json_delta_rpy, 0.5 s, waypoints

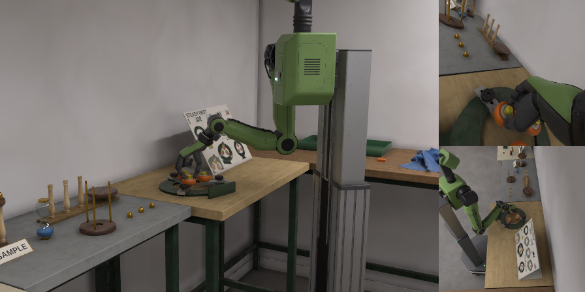R 414 -197 61, 0 0 -100, 99 -15 0, 28, tips 15 26 124, 23 71 125, 6 68 125, -10 41 65. Base. Camera 667 1727 537, -19 -97 -18, -98 19 1

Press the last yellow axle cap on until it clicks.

{"arm": {"position": {"x": 0.2, "y": -0.3, "z": 6.0}, "grip": 0.27, "thumb": {"thumb_x": 0.0, "thumb_y": -0.6, "thumb_z": 0.0}, "index": {"index_x": 0.1, "index_y": -3.1, "index_z": 0.2}, "middle": {"middle_x": -0.3, "middle_y": -0.7, "middle_z": 0.4}, "ring": {"ring_x": 0.0, "ring_y": 0.6, "ring_z": 1.0}}, "base": {"forward": -0.1, "left": 0.0, "turn_left": 0.0}}
